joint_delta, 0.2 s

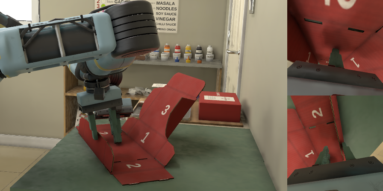R joints 134 11 -107 111 88 -73 7, 423 9 863, 16 1 -99, -99 -4 -16, 44. L joints 117 42 -103 109 99 -46 -31, 481 78 818, 2 -55 -84, 100 0 2, 0. Torso joints 358. Base. Camera 161 -1016 1192, 33 92 -20, 94 -33 4

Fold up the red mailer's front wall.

R491498486461494513467499 L489491489492495499501501 B500500500
